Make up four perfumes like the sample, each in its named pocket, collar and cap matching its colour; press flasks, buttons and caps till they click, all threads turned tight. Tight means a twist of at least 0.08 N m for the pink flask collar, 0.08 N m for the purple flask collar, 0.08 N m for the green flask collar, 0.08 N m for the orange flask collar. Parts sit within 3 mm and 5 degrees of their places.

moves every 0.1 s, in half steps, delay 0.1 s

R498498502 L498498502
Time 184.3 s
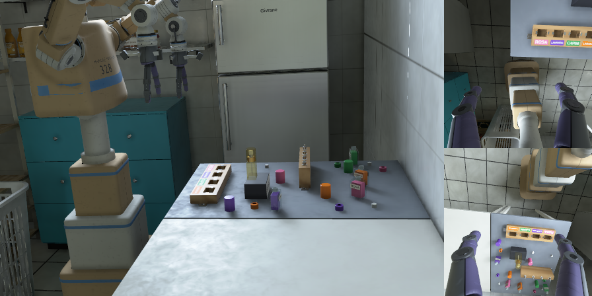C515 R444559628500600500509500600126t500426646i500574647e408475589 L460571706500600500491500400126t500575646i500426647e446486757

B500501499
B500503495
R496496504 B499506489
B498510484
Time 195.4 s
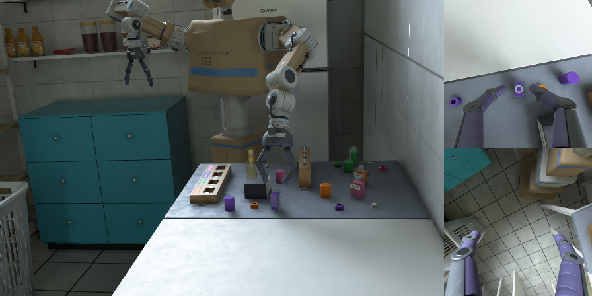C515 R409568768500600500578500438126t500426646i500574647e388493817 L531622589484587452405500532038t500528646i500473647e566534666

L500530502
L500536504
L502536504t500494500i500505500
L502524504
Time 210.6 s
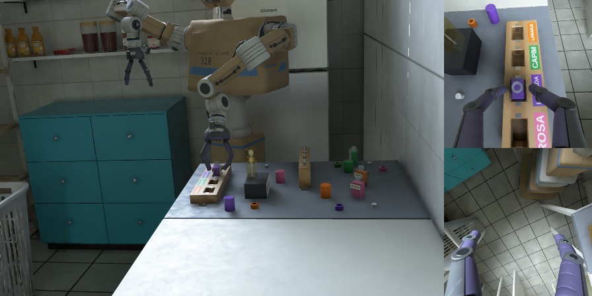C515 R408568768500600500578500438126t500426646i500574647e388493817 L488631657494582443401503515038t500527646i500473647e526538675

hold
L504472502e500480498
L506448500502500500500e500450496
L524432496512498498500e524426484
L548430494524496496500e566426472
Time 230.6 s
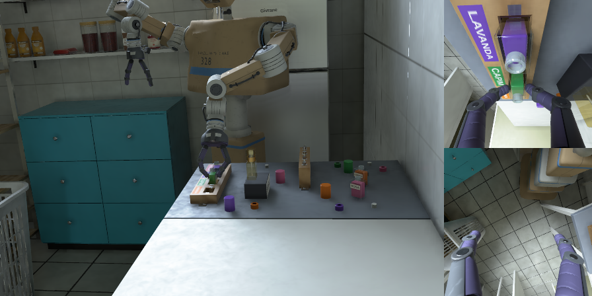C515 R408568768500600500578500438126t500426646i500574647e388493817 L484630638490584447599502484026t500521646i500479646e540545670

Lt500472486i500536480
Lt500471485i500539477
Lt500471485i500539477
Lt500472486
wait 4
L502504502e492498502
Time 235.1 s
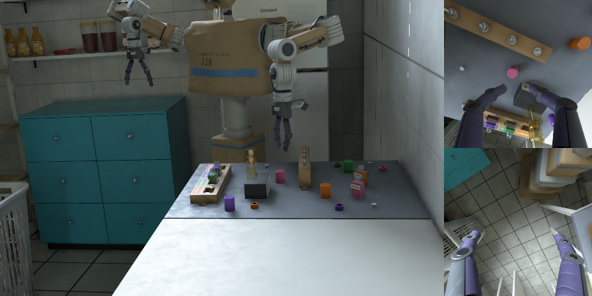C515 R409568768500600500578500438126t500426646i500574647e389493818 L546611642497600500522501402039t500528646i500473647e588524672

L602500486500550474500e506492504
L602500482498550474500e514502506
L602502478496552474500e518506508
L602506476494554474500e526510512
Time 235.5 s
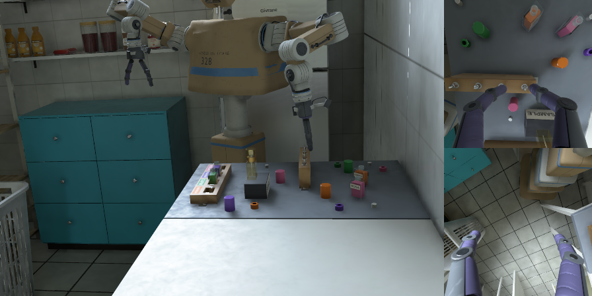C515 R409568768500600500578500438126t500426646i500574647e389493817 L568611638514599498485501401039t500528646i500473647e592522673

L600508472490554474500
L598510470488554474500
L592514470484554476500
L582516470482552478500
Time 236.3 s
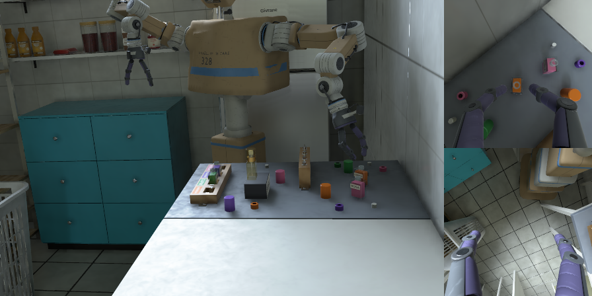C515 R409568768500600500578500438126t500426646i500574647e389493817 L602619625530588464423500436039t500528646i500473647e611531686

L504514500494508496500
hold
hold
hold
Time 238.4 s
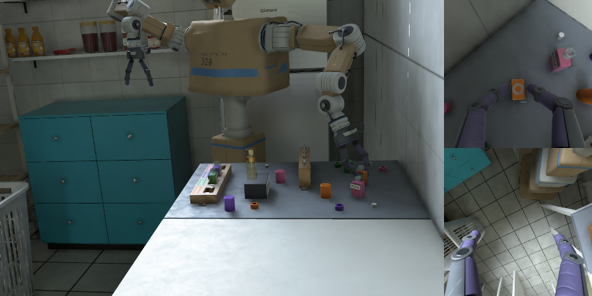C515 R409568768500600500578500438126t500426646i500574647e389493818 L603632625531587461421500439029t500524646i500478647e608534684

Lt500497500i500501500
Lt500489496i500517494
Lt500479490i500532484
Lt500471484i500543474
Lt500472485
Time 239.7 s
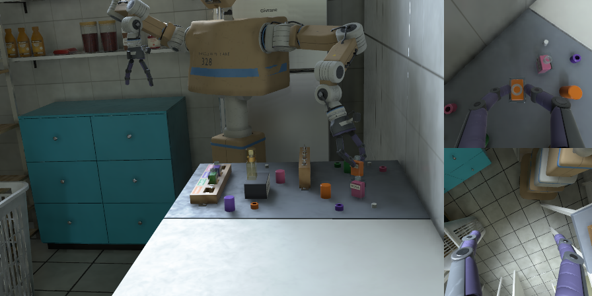C515 R409568768500600500578500438126t500426646i500574647e389493818 L597621622527587458417500445021t500518645i500481647e610533685

L406456462500520500500e448486458
L400464466500520500500e440488458
L400470470498518500500
L394474474498520500500
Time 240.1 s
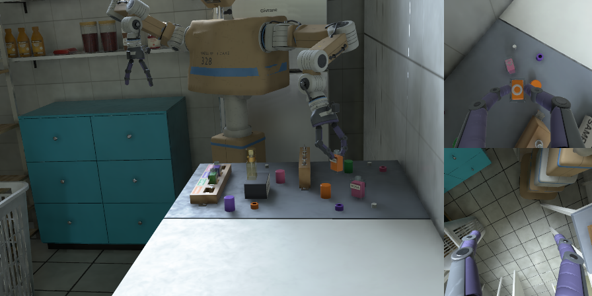C515 R408568768500600500578500438126t500426646i500574647e388493817 L579613613521587455410500457021t500518645i500481647e600530678

L394478480500518500500
L392482484500518500500
L390488488500518500500
L390490492498520500500
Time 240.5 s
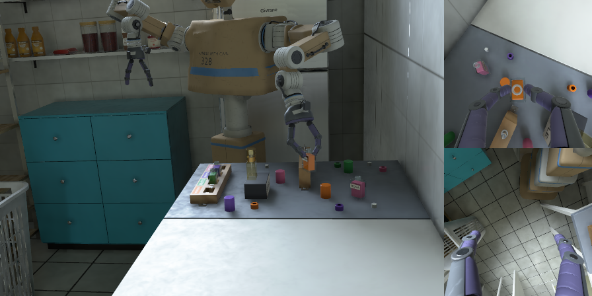C515 R409568768500600500578500438126t500426646i500574647e388493817 L556609608515587453405500469021t500518645i500481647e586528670

L390492500498518500500
L390494504500518500500
L390498510500518500500
L392500514498518502500
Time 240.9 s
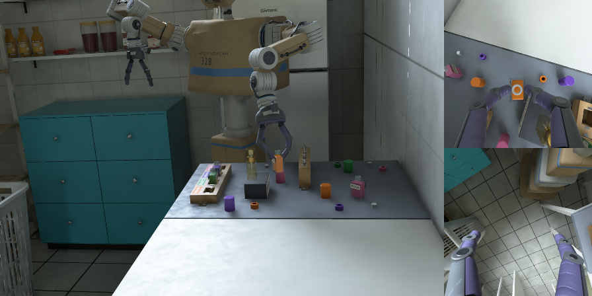C515 R409568768500600500578500438126t500426646i500574647e389493817 L532608607509587451402500483021t500518645i500481647e569527666

L392502518498518502500
L392506522500518500500
L394512528500518500500
L398516532500518500500
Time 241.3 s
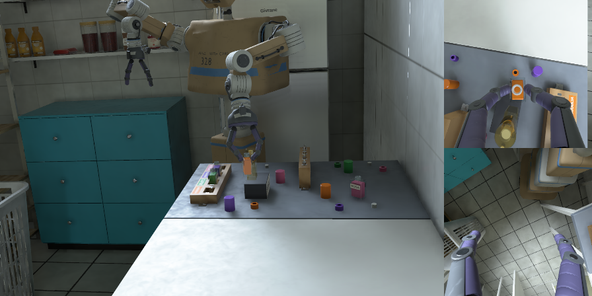C515 R408568768500600500578500438126t500426646i500574647e389493817 L509609610502587450400500495021t500518645i500481647e553529666

L404520532498518502500
L414524532498518502500
L432532528500518500500
L450536524500516500500
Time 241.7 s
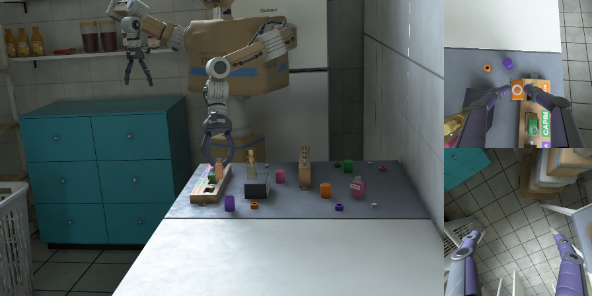C515 R408568768500600500578500438126t500426646i500574647e389493817 L489614616496586450400500508021t500518645i500481647e538533669

L474534516500510502500
L492526508
L500514504
L502504504498502500500
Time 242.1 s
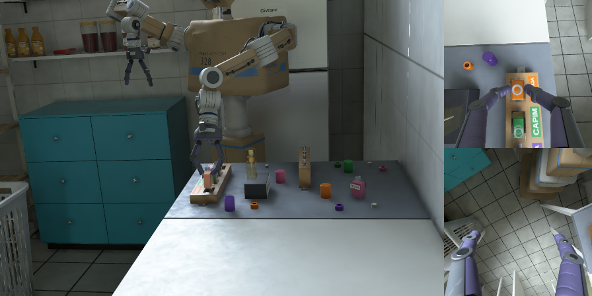C515 R408568768500600500578500438126t500426646i500574647e389493818 L481622619492587451401500516021t500518645i500481647e533537672

hold
hold
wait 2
L504496502
L506496502
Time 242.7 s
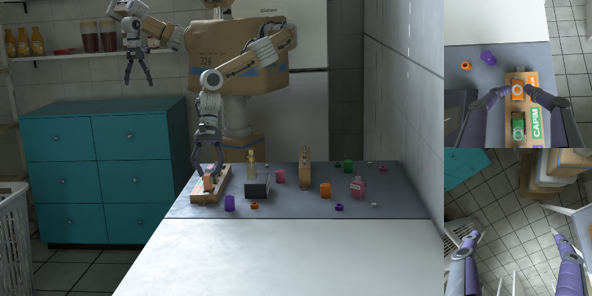C515 R408568768500600500578500438126t500426646i500574647e388493818 L481623619492586450401500517021t500518645i500481647e533538672

hold
hold
hold
L502492500502498496500
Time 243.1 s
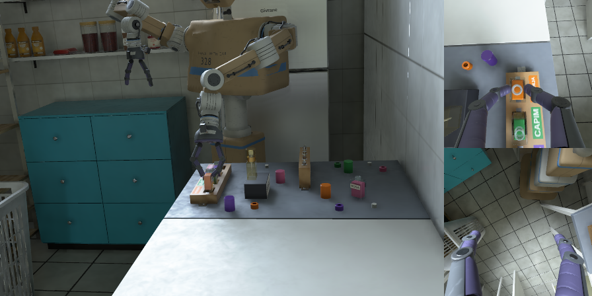C515 R408568768500600500578500438126t500426646i500574647e388493818 L481623619492586450401500517021t500518645i500481647e533538671

L500490498504498494500
L500490500
hold
hold
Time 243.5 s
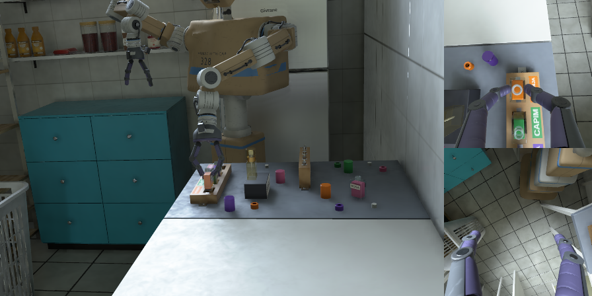C515 R408568768500600500578500438126t500426646i500574647e388493818 L481622619494587452401502516021t500518645i500481647e530537673

hold
L504500502
L504504502500500498500
L504508504
L502512504
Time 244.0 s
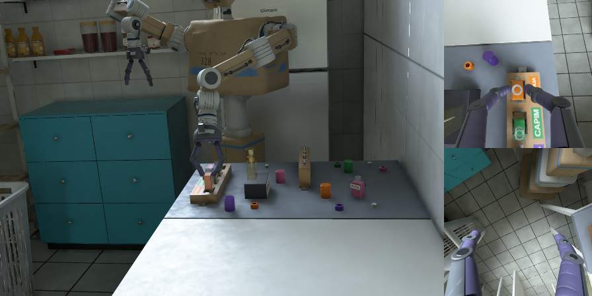C515 R408568768500600500578500438126t500426646i500574647e389493818 L481623619495587452401503516021t500518645i500481647e530538673

L502520502
L502524502
L504522502
L504520504
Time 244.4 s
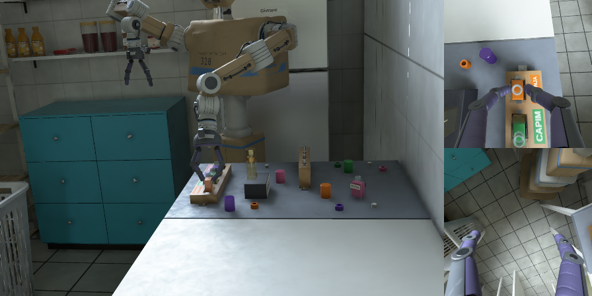C515 R408568768500600500578500438126t500426646i500574647e388493818 L481627619495588452401503516021t500518645i500481647e529541674

L504516502
L504520504
L504522504
L504518504502500500500
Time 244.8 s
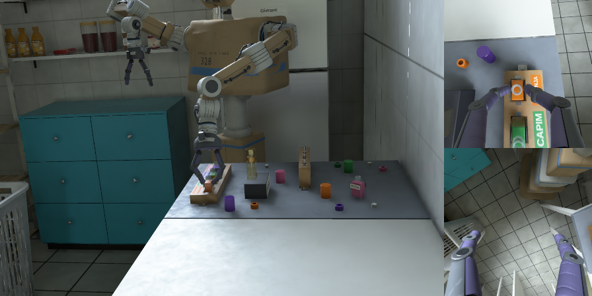C515 R408568768500600499578499438126t500426646i500574647e388493817 L481629619495587451401503516021t500518645i500480646e528543675

L504508504
L504498502
L504494502
L504490504
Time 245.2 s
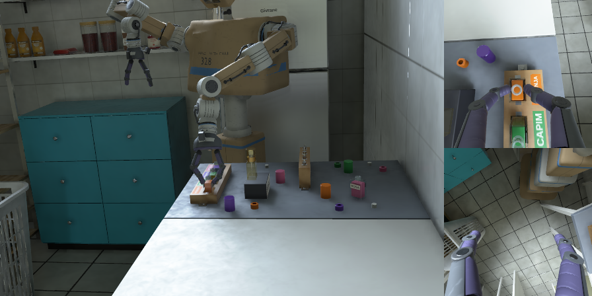C515 R408568768500600500578500438126t500426646i500574647e388493817 L481629619495587451401503516021t500518645i500480646e528542675

L504490504
hold
hold
Lt500485494i500524490
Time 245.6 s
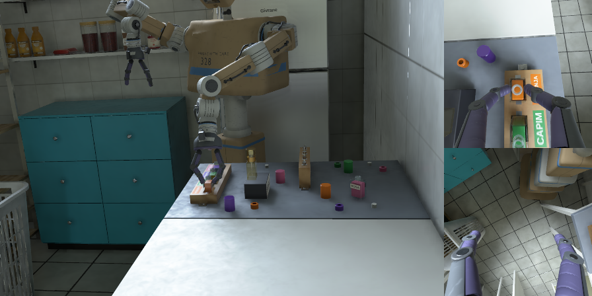C515 R408568768500600500578500438126t500426646i500574647e389493818 L481629619495588452401503516021t500518645i500481646e529542674

L502494502t500499500i500501500
Lt500502500i500498500
Lt500504500i500496500
Lt500507499i500494499
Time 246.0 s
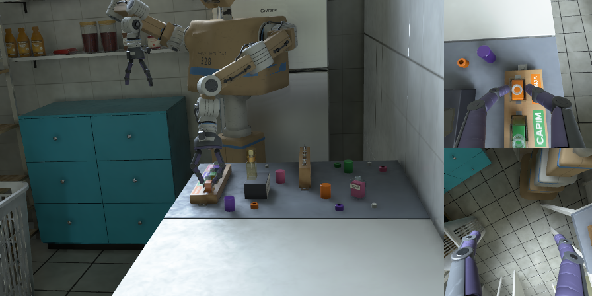C515 R408568768500600500578500438126t500426646i500574647e388493818 L481628619495587452401503516026t500521646i500478647e528542674

Lt500507500i500494499
L504500504t500504501i500496500
Li500499500
L504484504
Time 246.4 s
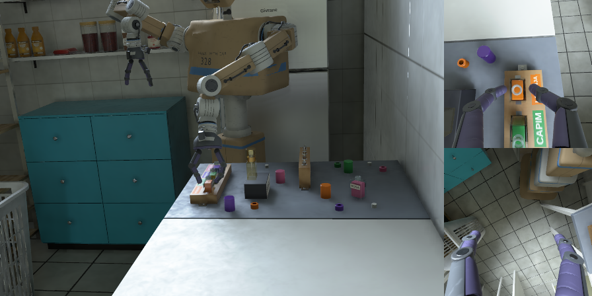C515 R408568768500600500578500438126t500426646i500574647e388493818 L481629619495587452401503516038t500527646i500473647e528542674

L504460502
L516444494500494500500
L540440482500484500500
L568446468500478502500
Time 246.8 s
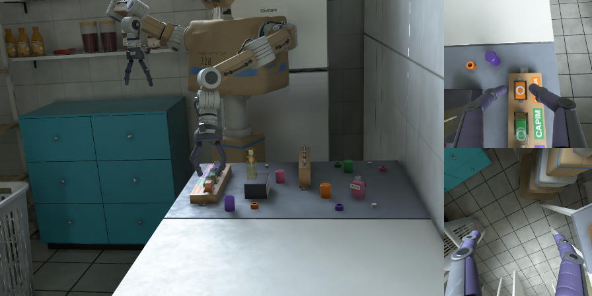C515 R408568768500600500578500438126t500426646i500574647e388493818 L483621618496587451401503513038t500527646i500473647e530538673

L588458460500476502500
L598474458500478500500
L602480458500478500500
L604484462500478500500e550486488
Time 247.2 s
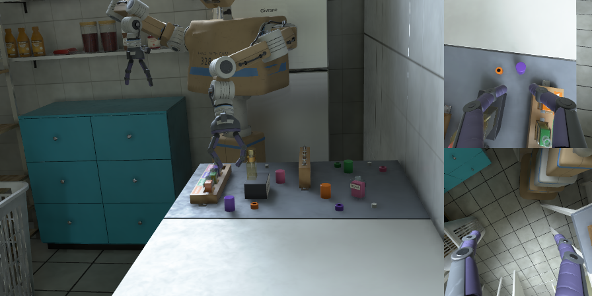C515 R408568768500600500578500438126t500426646i500574647e388493818 L501613609503587451400502496038t500527646i500473647e541532668

L606486466500478500500
L608490472500480500500
L606492476500480500500
L610494478500480500500
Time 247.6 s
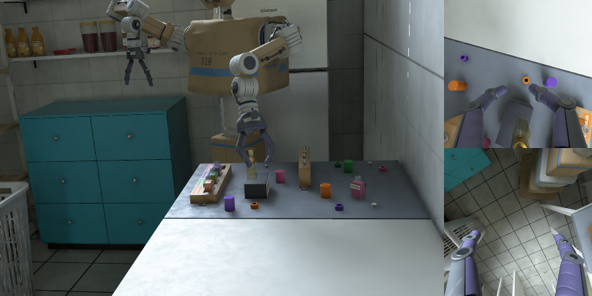C515 R408568768500600500578500438126t500426646i500574647e388493818 L523611602510587452402501481038t500527646i500473647e554530666

L610496482498480500500
L608496488498480500500
L610498492498480500500
L610500498500480500500
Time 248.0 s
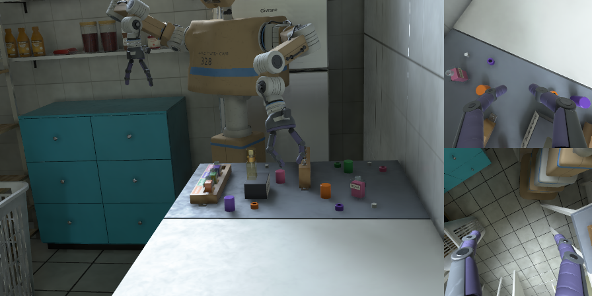C515 R409568768500600500578500438126t500426646i500574647e388493818 L546611597517587454406501467038t500527646i500473647e567530666

L608502502500480500500
L606504506498480500500
L608506510498480500500
L606510514500478500500
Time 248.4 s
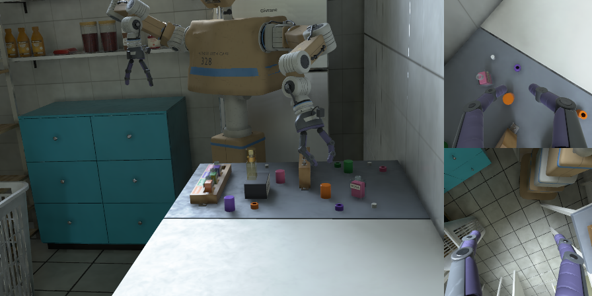C515 R409568768500600500578500438126t500426646i500574647e388493818 L569613597523587456411500454038t500527646i500473647e580530669

L600514516500478500500
L584518516498480498500
L570522516498482498500
L546526512500484500500
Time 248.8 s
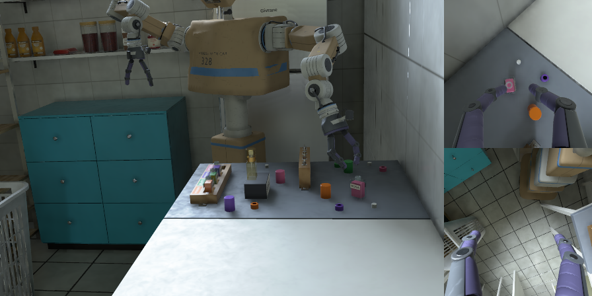C515 R409568768500600500578500438126t500426646i500574647e388493817 L590617600530587460419500441038t500527646i500473647e590532672

L524528508500490500500
L506520504
L500508504498498500500
hold
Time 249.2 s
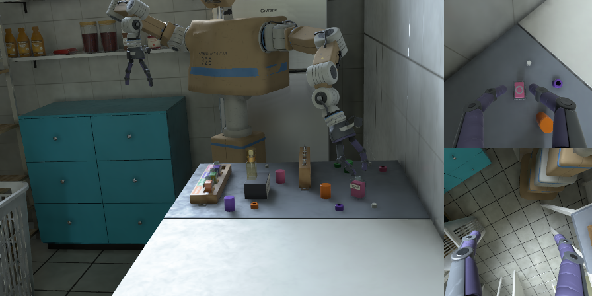C515 R409568768500600500578500438126t500426646i500574647e388493817 L594622601532587462423501436038t500527646i500473647e590535672

hold
hold
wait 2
L496494504
hold
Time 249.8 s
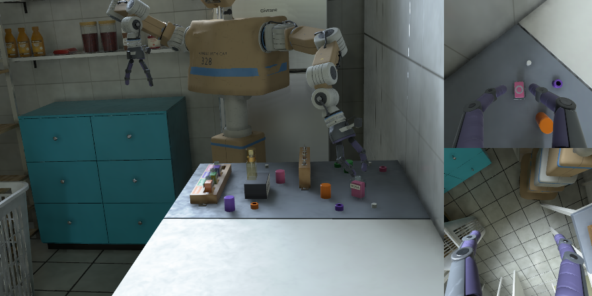C515 R409568768500600500578500438126t500426646i500574647e388493817 L594622601532587462424500436038t500527646i500473647e590535672

hold
hold
L500502502
L500510502500498500500
L500520502
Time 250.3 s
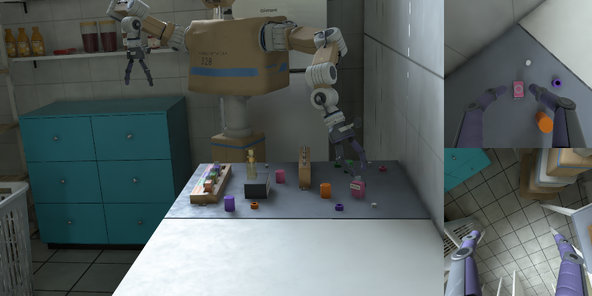C515 R409568768500600500578500438126t500426646i500574647e388493817 L594623601532587462424500436038t500527646i500473647e590535672

L500526504
L500532504
L500532504t500495500i500505500
L498522504
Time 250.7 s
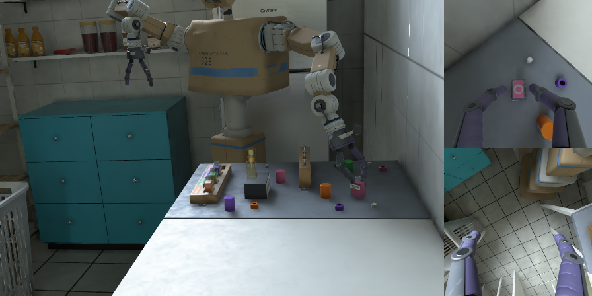C515 R409568768500600500578500438126t500426646i500574647e388493817 L594629601533587462424500435038t500527646i500473647e587539671

L500512504t500495500i500505500
Lt500495500i500505500
Lt500495500i500505500
Lt500500499i500505500
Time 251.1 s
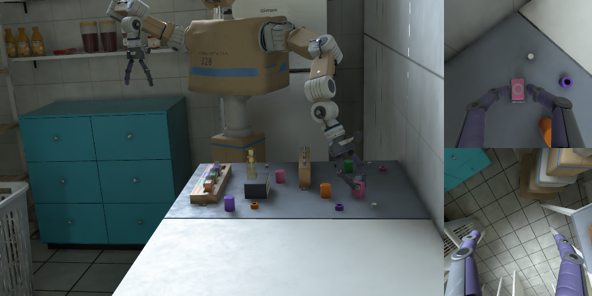C515 R409568768500600500578500438126t500426646i500574647e388493817 L594633601532587462424500435027t500521646i500478647e585541671

Lt500494498i500509497
Lt500482492i500525489
Lt500471486i500537479
Lt500470485i500539477
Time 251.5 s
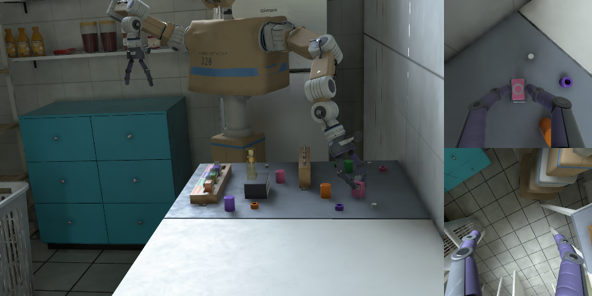C515 R409568768500600500578500438126t500426646i500574647e388493817 L594633601532587462424500435023t500520646i500481646e586541671

Li500540476
L498492504
L498476504500502500500
L496456506500504500500
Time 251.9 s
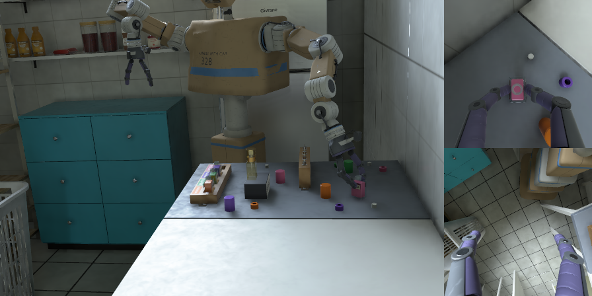C515 R409568768500600500578500438126t500426646i500574647e388493817 L594632601532587462424500435021t500518645i500481646e586541671

L484434514500508500500
L470422526500512500500
L452426540500516500500
L436436550500518500500
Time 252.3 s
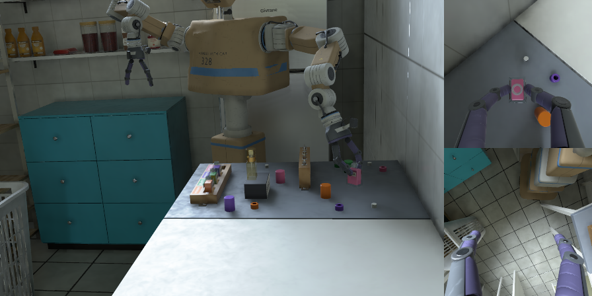C515 R409568768500600500578500438126t500426646i500574647e388493818 L590621603530587460420500439021t500518645i500481646e593534673

L424446556502520500500e506472504
L418454560502520500500e498478498
L416462562502518500500e486486492
L416472564502518500500e474484486
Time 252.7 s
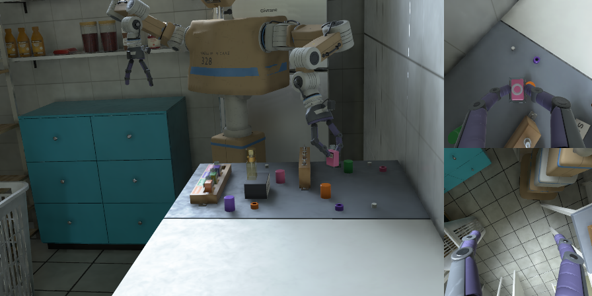C515 R409568768500600500578500438126t500426646i500574647e388493817 L575609614524587456413499451021t500518645i500481646e597529676

L412476564502518500500e458470480
L412480566502518500500e444462476
L412482568500518500500e432454476
L414486566500516500500e422454478
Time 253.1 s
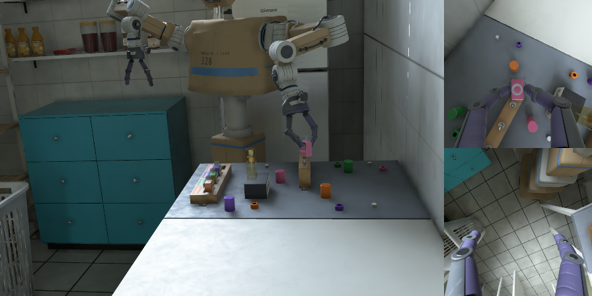C515 R409568768500600500578500438126t500426646i500574647e388493817 L557605627518587453407499463021t500518645i500481646e591524673

L412490566502516500500e410454480
L412494566502518498500e404460484
L412496568502518498500e396460490
L414500568502518500500e394470498
